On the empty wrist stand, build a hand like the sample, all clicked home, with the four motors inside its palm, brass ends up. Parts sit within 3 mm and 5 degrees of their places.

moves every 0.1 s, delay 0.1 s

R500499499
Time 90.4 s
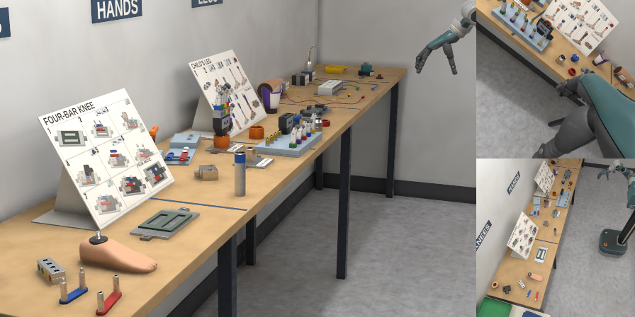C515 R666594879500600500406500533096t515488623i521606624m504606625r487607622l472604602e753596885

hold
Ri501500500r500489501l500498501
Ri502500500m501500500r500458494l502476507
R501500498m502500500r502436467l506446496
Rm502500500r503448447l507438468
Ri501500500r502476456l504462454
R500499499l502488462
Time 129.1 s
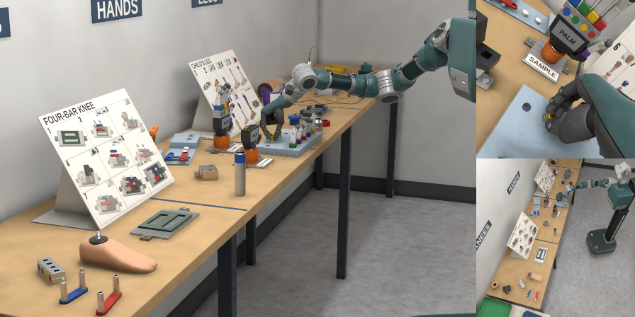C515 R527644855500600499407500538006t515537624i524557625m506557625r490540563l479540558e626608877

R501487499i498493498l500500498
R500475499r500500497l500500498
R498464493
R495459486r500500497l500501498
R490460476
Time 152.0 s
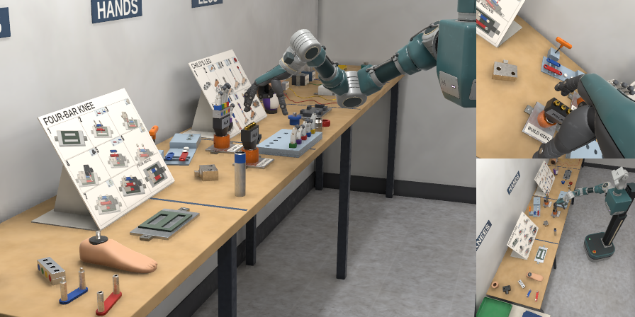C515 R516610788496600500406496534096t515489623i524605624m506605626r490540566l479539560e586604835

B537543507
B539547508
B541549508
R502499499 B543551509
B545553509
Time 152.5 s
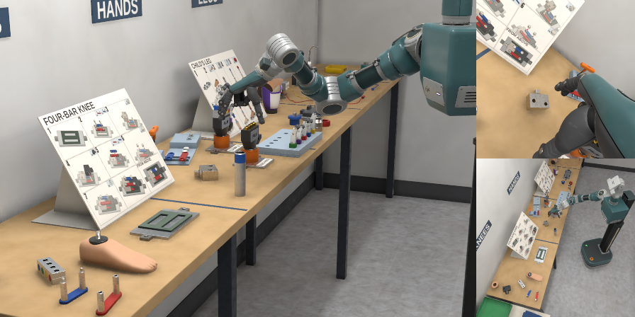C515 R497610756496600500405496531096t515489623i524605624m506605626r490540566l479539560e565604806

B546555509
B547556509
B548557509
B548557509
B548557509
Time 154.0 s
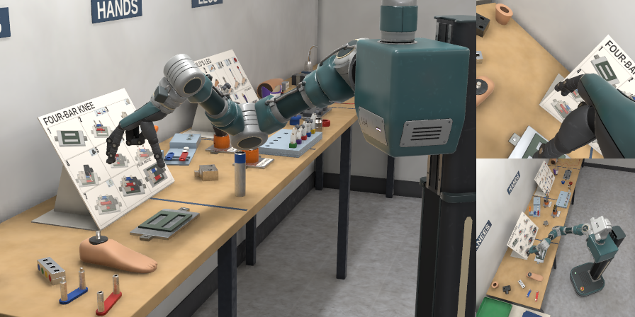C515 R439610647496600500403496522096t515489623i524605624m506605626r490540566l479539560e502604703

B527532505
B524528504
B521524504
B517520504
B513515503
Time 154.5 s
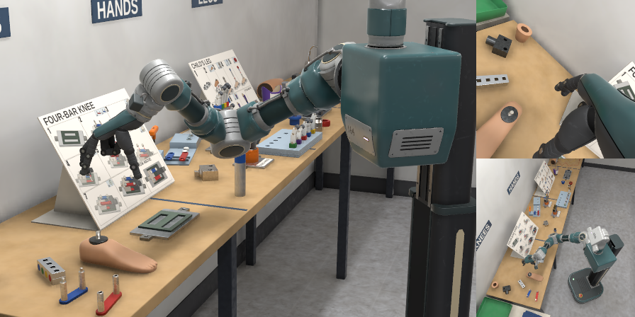C515 R430610627496600500402496520096t515489623i524605624m506605626r490540566l479539560e493604685

B509510501
B505506500
hold
hold
hold
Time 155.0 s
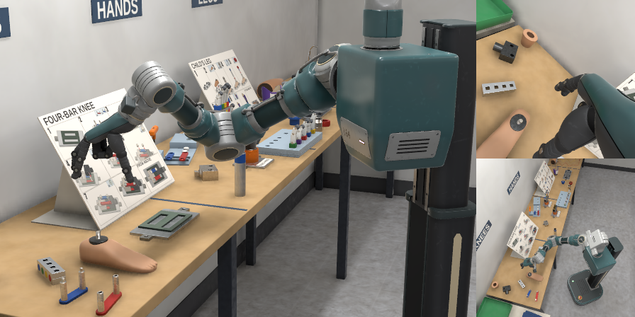C515 R428610623496600500402496520096t515489623i524605624m506605626r490540566l479539560e491604681

hold
hold
R492502489500505500500
R482505479500511500500
R477506473500515499500
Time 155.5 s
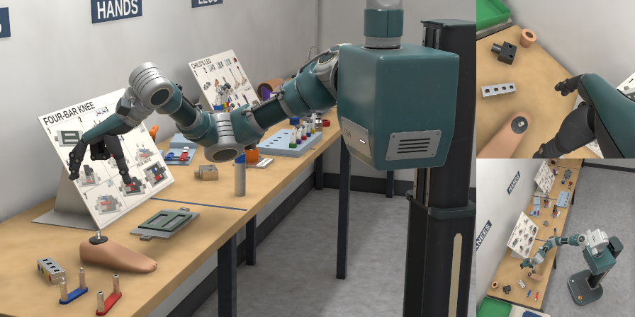C515 R426611621496600500403496525096t515489623i524605624m506605626r490540566l479539560e490604679

R477506473500518499500
R478506476500519500500
R479507477500519500500
R481510478500519500500
R482514479500519500500
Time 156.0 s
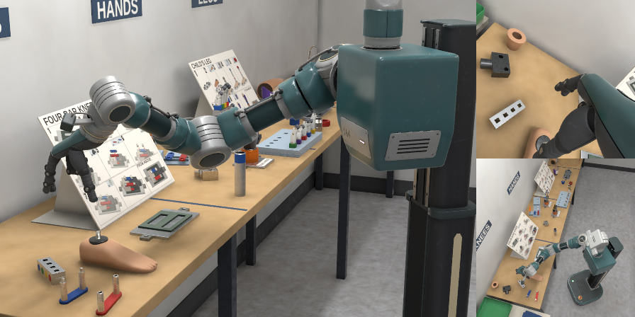C515 R413615608499600500417499556096t515489623i524605624m506605626r490540566l479539560e482601656

R484519481500518500500
R486524484500518500500
R489530487500517500500
R493534491500515500500
R497531495500509500500
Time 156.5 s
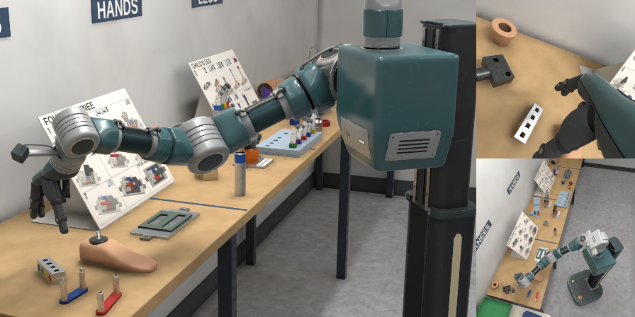C515 R405628599500600500439500580096t515489623i524605624m506605626r490540566l479539560e481598636

R499524497
R501513499
hold
hold
hold
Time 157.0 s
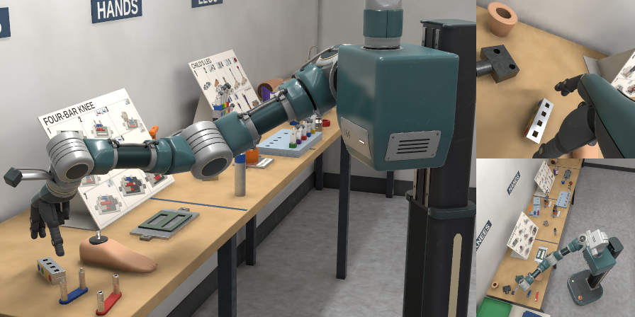C515 R404637598500600501444500583096t515489623i524605624m506605626r490540566l479539560e482599631

hold
R501507502500501500500
R500516505e501502503
R500522507
R500522508
R501519504499501500500
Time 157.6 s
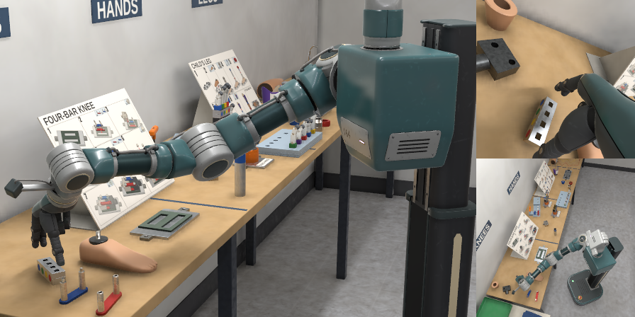C515 R404644601500600500444500583096t515489623i524605624m506605626r490540566l479539560e483601633

R501516501
R502512499
R502509499
R502505500
hold
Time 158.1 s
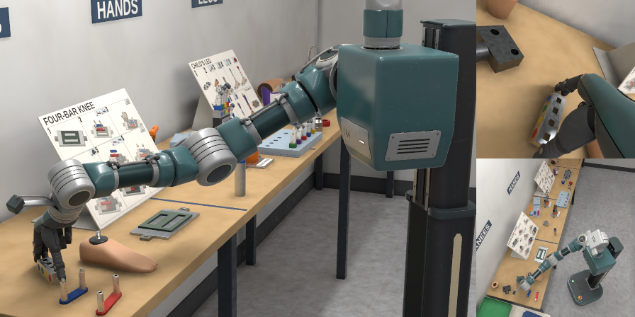C515 R404651602500600500445500584096t515489623i524605624m506605626r490540566l479539560e484603632

hold
R501499499
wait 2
Rt500502501i500497501m500498500
Rt500508501i500492501m500492500
Rt500512501i500488501m500489500
Rt500512501i500490500m500489500
Rt500503502i500502500m500502500l500500499
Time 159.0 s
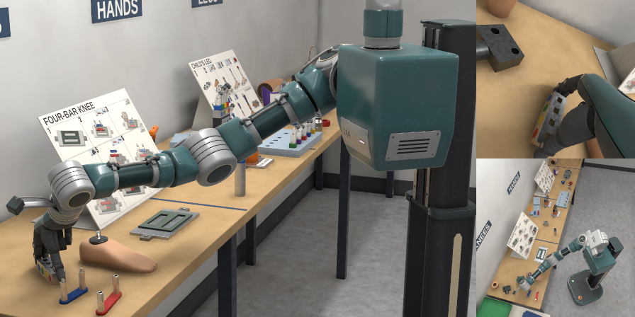C515 R404651601500600500445501584089t515494624i524597626m506598626r490540566l479539560e484603632

Rt501514503i499496502m500497500r500500498l500500498
Rt501525502i499489503m500490500r500500497l500500497
Rt501529501i499483502m500486499
Rt501528500i499482501m500485499r500500497l501500497
Ri499482501r500500497
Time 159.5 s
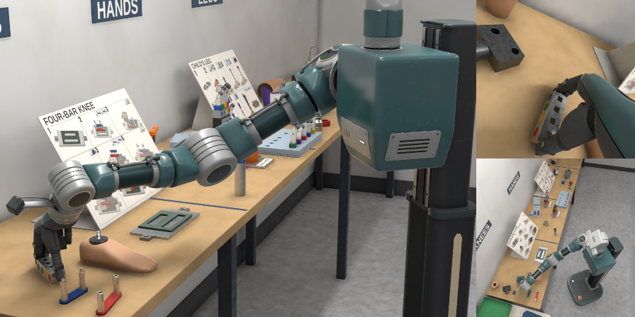C515 R404651601500600500445500584081t515500626i524597626m506597625r490540563l479539557e484603632

Rl501501498
Rt501528500r500500497l500500498
hold
R501498500r500501497l500500498
R501494500
R502488500
R503476499m499486500r499501498l500501499
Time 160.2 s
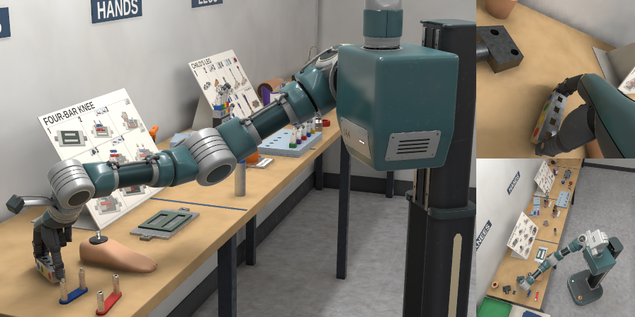C515 R404649602500600500445500584081t515500626i524596626m507596625r490541558l479540553e484603633

R505465498
R510456497
R514455495r500502499l500501499
R515462494
R514472494e494489505
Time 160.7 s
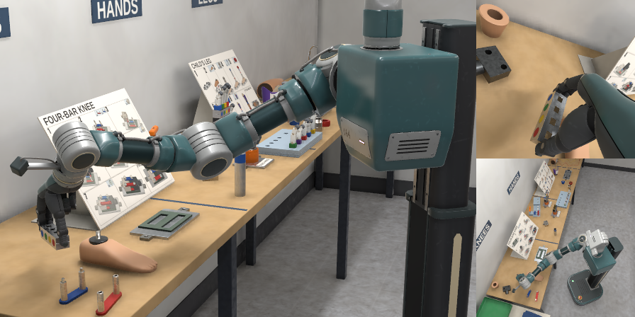C515 R408631600500600499445500584081t515500626i523596626m506596626r490542556l478541551e482600635

R513477493500499500500e485473518
R514476494e478455526
R519471495501500500500e478441527
R524467493e482436519
R524468493500501499500t500527500e489443512
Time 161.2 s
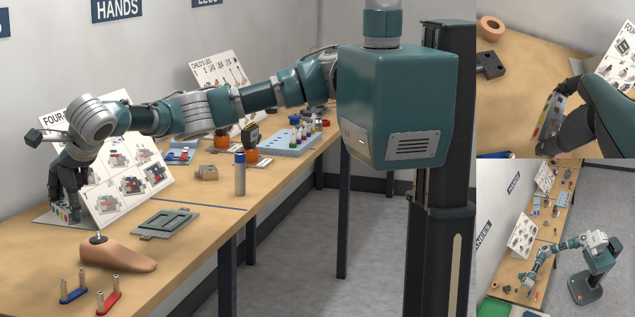C515 R416617597499600500444499583081t515500626i523596626m506596626r490543556l478542551e474584644

R520472494e494456504
R512483496e498475502
hold
hold
R501499499
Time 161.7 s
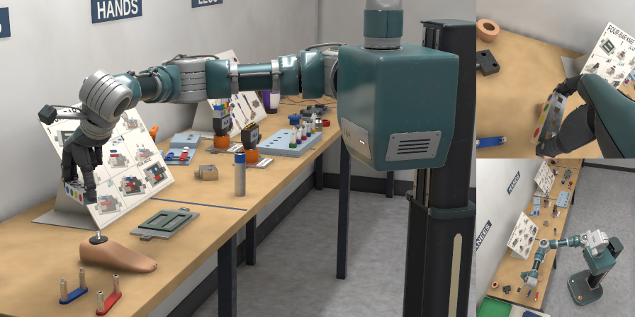C515 R422608594500600500445500583081t514500626i523595626m506596626r490543556l478542551e471565648

hold
B499496495
B497490487
B494482477
R501499503500500500500 B491475468
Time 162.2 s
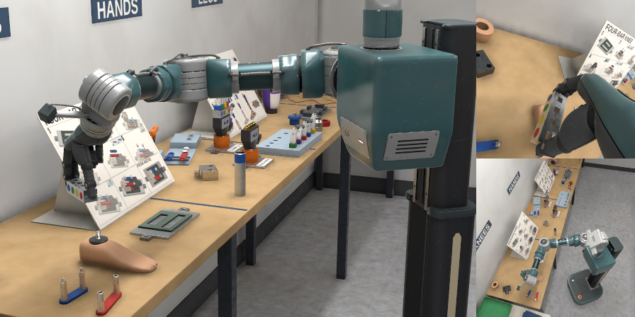C515 R422608603500600500448500585081t514500626i523595626m506596626r490543556l478542551e473565656

B489468459
B487462452
B485457445
B483453439
B481450434
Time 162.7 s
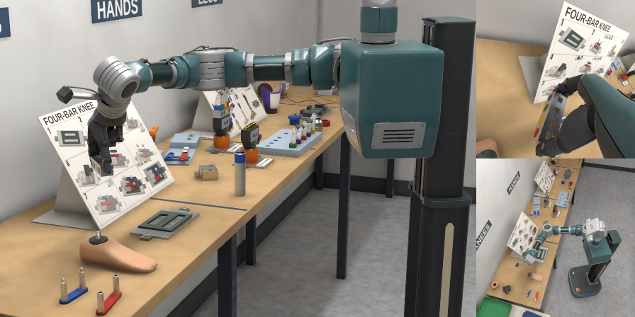C515 R426608655500600500464500593081t514500626i523595626m506596626r490543556l478542551e486565697

R502499499 B480448431
B479446428
B479444427
B479444427
B479445428
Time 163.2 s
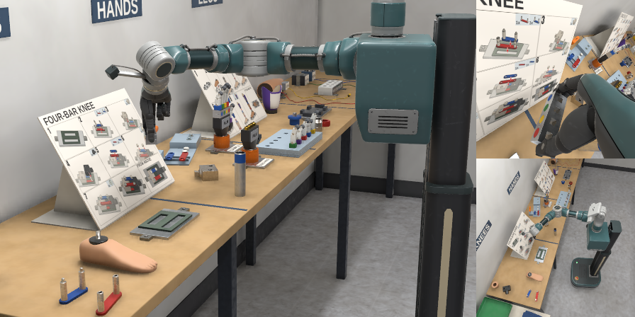C515 R449608725500600500490500600081t514500626i523595626m506596626r490543556l478542551e517565750

B479447430
B481450434
B483454439
B485459445
B487464453
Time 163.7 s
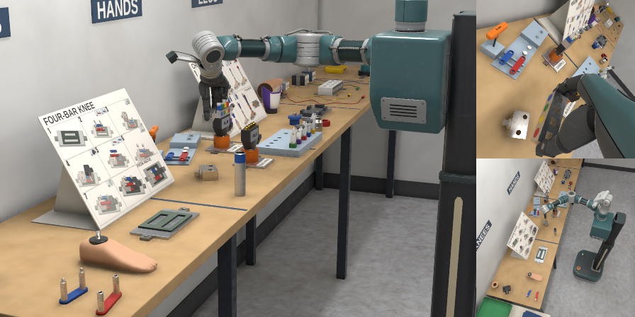C515 R485608781500600500514500599081t514500626i523595626m506596626r490543556l478542551e557565788

B489469460
B492475468
B494482477
B497490487
hold
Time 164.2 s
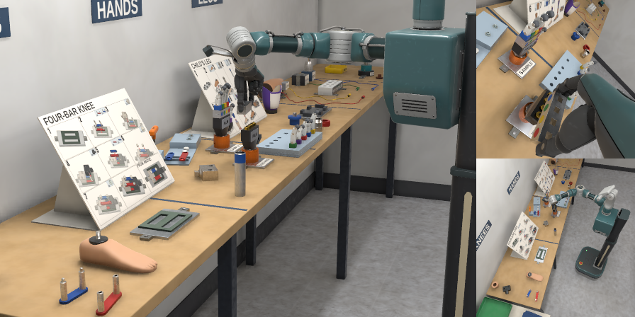C515 R505608803500600500525500597081t514500626i523595626m506596626r490543556l478542551e577565802

hold
hold
Rt501526500
hold
hold
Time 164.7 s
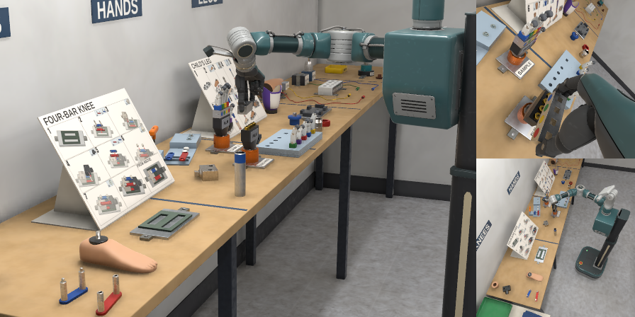C515 R504608802500600500525500597081t514500625i523595626m506595626r490543556l478542551e577565802

hold
hold
R501500500500487500500e508493508
R502502502500474500500
R503502503500469500500
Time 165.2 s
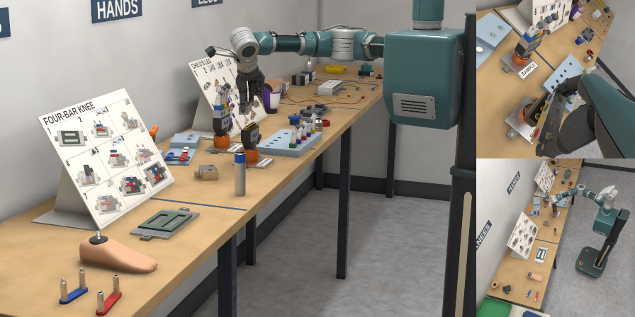C515 R505608803500600500507500600081t514499625i523595626m506595626r490543556l478542551e581563806

R502502502500469500500
R501502501500469500500
R501501501500469501500e526500516
R502501501500469501500
R502501501500469501500
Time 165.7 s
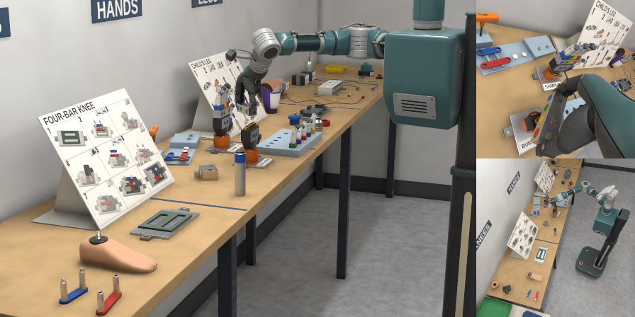C515 R505609805500600500456500590081t514499625i523595626m506595626r490543556l478542551e592563813

R501502501500469500500e526502512
R501501501500469500500
R501501500500469500500
R501501501500469501500
R501501501499469501500
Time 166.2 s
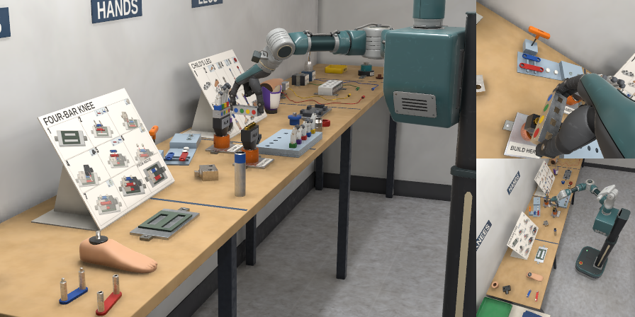C515 R506611806499600500411499546081t514499625i523595626m506595626r490543556l478542551e607565820

R502501501499468500500e513501504
R501501501500468500500
R501501501501469501500
R501501501500469501500
R501501501500468500500
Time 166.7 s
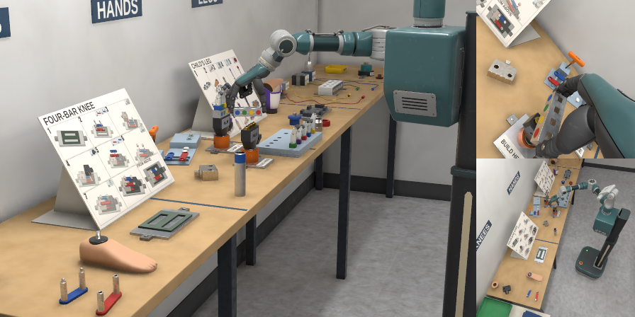C515 R506611807499600500401499490081t514499625i523595626m506595626r490543556l478542551e612567821

R501501501500468500500
R501501500500468500500t502526500m500487500
R501501501500468501500
R502501501500468501500
R502501501501469500500
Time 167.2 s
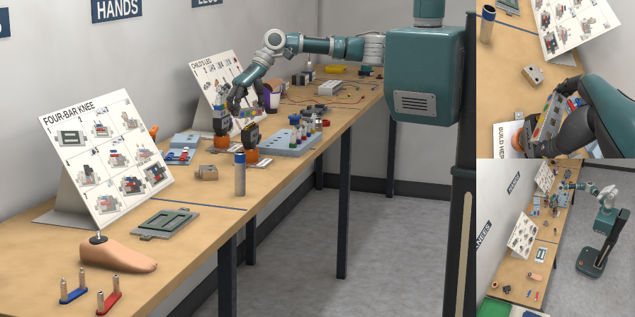C515 R507613808499600499423499437081t515499625i523595626m506595626r490543556l478542551e604571818

R501501501501469500500
R501502502500468500500
R502503504500470500500
R504507508501482500500
R505510512501494500500
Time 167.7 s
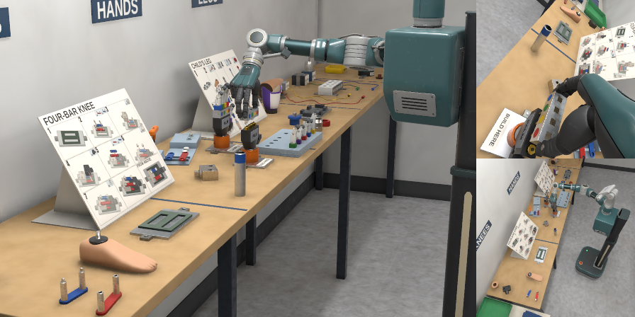C515 R507614810500600499462499408081t515499625i523595626m506595626r490543556l478542551e592571812

R505507509
R502502502
hold
hold
hold
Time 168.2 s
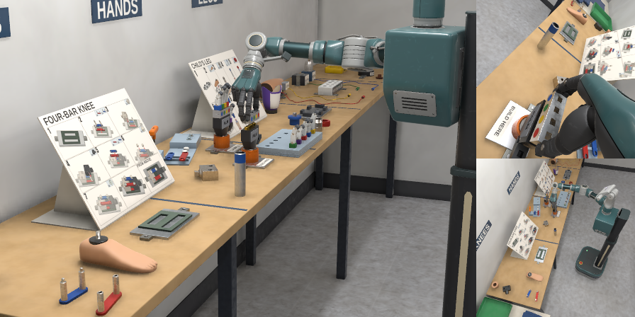C515 R508617814500600499463499407081t515499625i523595626m506595626r490543556l478542551e590572811

hold
R500501498
R499503498
R499505498500500501500
R499504498
R500503499
R500501499
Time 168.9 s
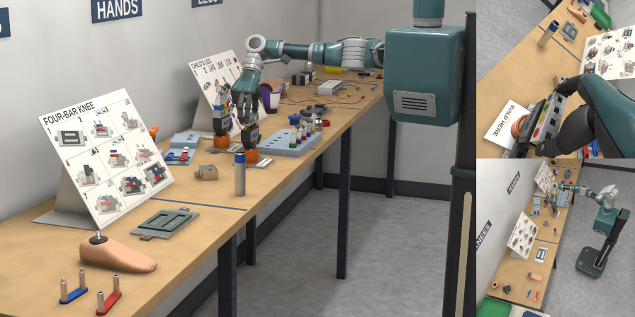C515 R508619814499600499463499407081t515499625i523595626m506595626r490543556l478542551e590573810

R500502498
R501503498
R501504498
R501504499
R501499499
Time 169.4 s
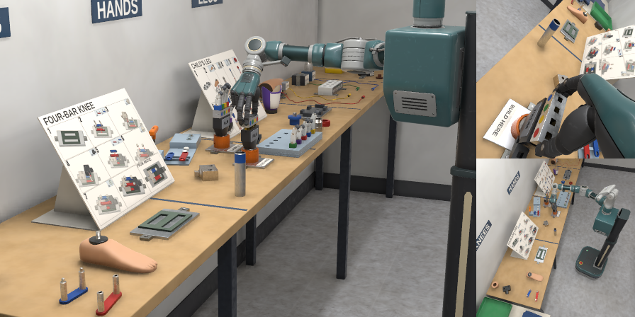C515 R508620813499600499463499407081t515499625i523595626m506595626r490543556l478542551e589574810

hold
hold
R500499498
hold
hold
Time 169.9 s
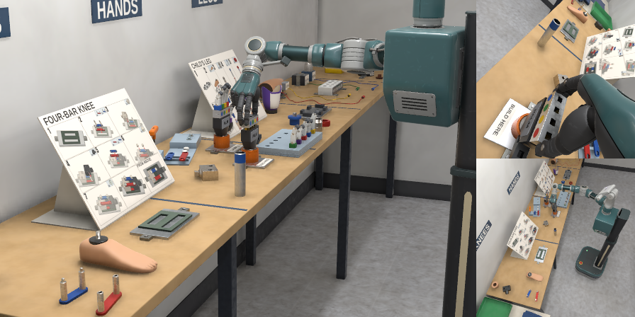C515 R507620814499600499463499407081t515499625i523595626m506595626r490543556l478542551e589574810

hold
R501500498500501500500
R501501498
R501502499
R501504498
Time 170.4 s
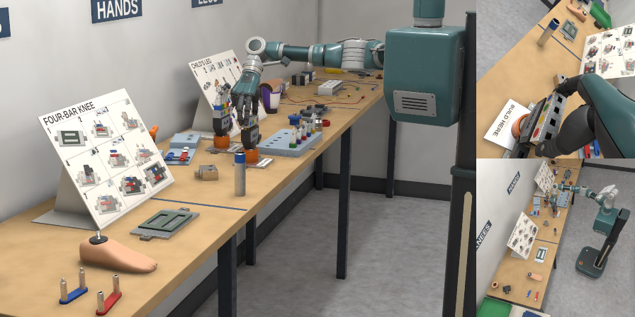C515 R508621814499600499462499407081t515499625i523595626m506595626r490543556l478542551e590574810

R501504498
R501503498t500526501i499484501
R500503498
R500504498
hold
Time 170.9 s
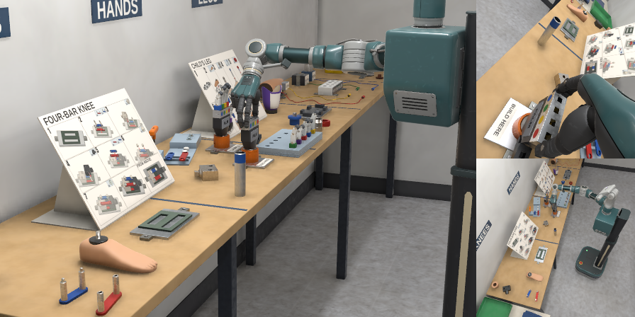C515 R508622814499600499462499407081t515498625i523594626m506594626r490543556l478542551e590575810

R500504499
R500499499
hold
R500500498
hold
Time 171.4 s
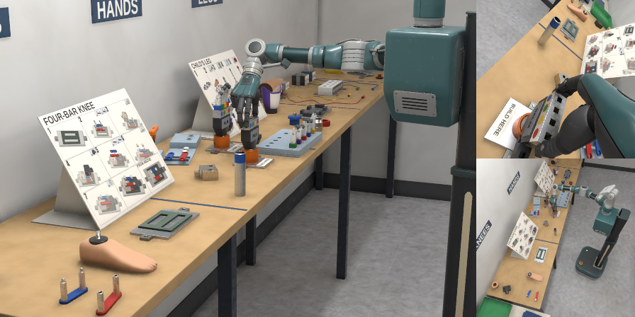C515 R508622814499600499462499407081t515498625i524594626m506594626r490543556l478542551e589575810

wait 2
R500501498t500514501i500493501m500494500
Rt500501500i500500501m500499500
Rt500499500i500501500m500501500
R500499498t500499500i500501500m500502500
R501491499t499499500i500501500m500502500
R501483499i500505499m500498499r500497510l501497509
R501486498m500492499
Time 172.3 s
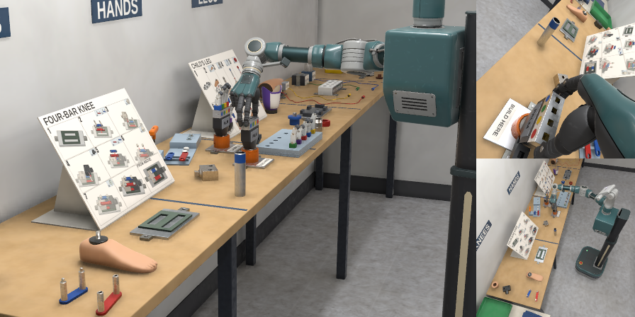C515 R507620814499600499462499407087t515495625i524596627m507596626r490543556l478541551e589574810

R501494498t500499500m500489500
Rm500488500
Rm500488500
Rt500499500m500488500
Rm500488500
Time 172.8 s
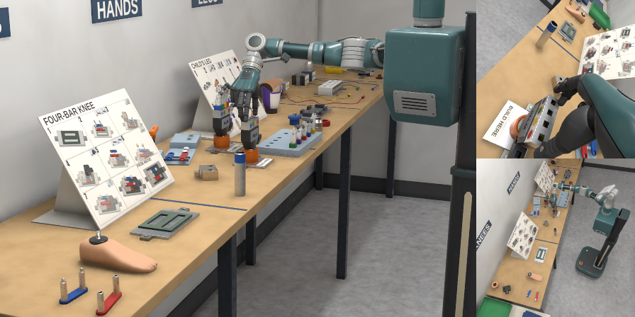C515 R507618814499600499462499407081t515494625i524600626m507578625r490540566l479538560e589573810

Rt500505501i500497500m500499499l500501499
Rt501519502i499490501m499496498r500500498l500501498
Rt501532501i499484502m499492497r500500497l501500497
Rt501532499i499485502m499488497r500500497l501500497
Rt501524497i499489500m500490497r500500497
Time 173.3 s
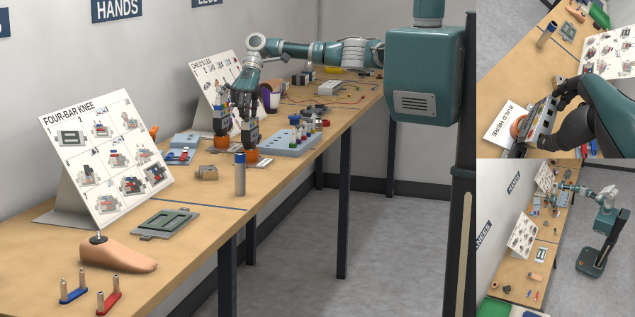C515 R508618814499600500462499407050t515511627i523586627m506566623r490540563l479539557e590573810

Rr500500497l501500497
Ri500495499m500499499
Ri500498500r500500497l500500498
Rm500501501l500500498
Rr500501497
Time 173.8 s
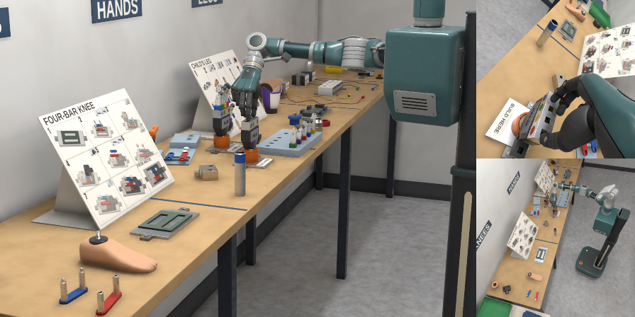C515 R508618815499600500462500408042t514514626i523580627m506562621r490540560l479539554e590573810

R499504494l500501498
R499507493
R499511493r500501499
R499514494l500501499
R499517494r499501499
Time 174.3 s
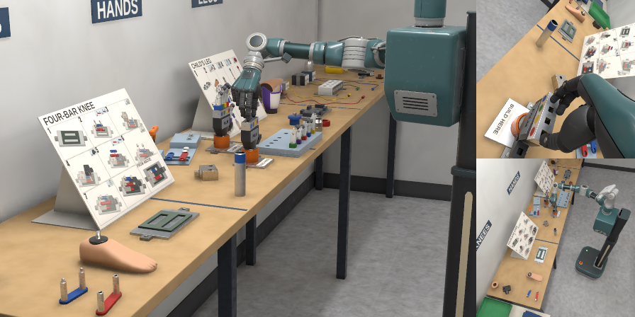C515 R508618815498600500462499408043t514513626i523579627m506562622r490541557l479540552e590573810

R499520495r499501499l500501499
R499523495r499501499
R499526495r500501499l500501500
hold
R499526495
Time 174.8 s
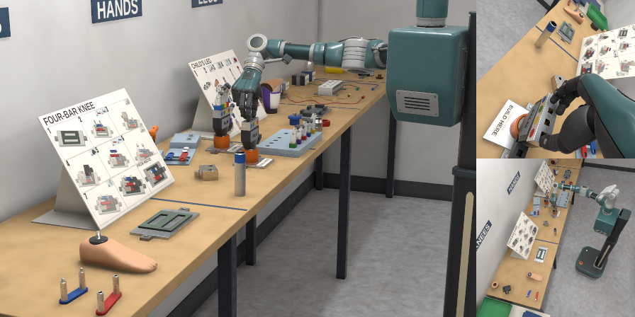C515 R508618814497600498462497408044t513511626i523577626m506562622r490542556l478542551e588574809

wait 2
R499515495
R499504495t503519499i500502501m500503501r500499502l500499501
R499496495t502512499i501500500m500508503r500498506l501498505
R501490496502501500500t501508498i501498499m500512503r500497507
R513489505501508501500r500499507e523498514
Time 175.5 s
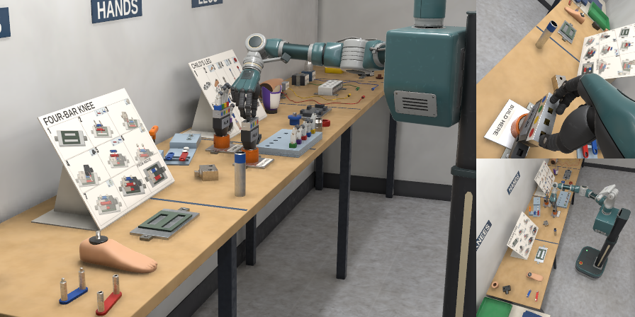C515 R508618815500600498462498407045t514511626i523578627m506565623r490541558l478541552e589573810

R527494518501517501500l500500502e543500523
R534503527500525501500t500499500r500501503l500500502
R531505526499530501500r500500502
R527506522499533501500l500500502
R525506519499533501500
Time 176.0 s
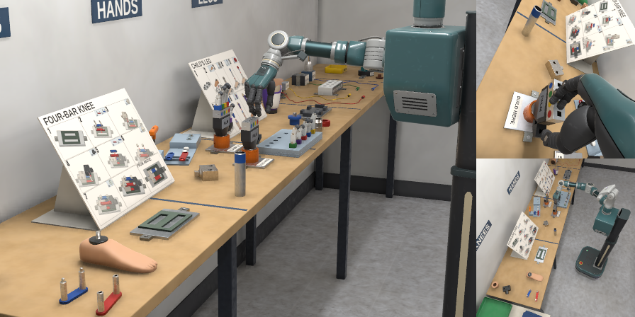C515 R521617825498600499429498430042t515518624i524575625m506575625r490540566l478540558e617575821

R524506518499533501500
R523506518499533501500l501499501e543494505
R524507519499533500500e541494502
R524507520499533500500e537494500
R525508520500532501500
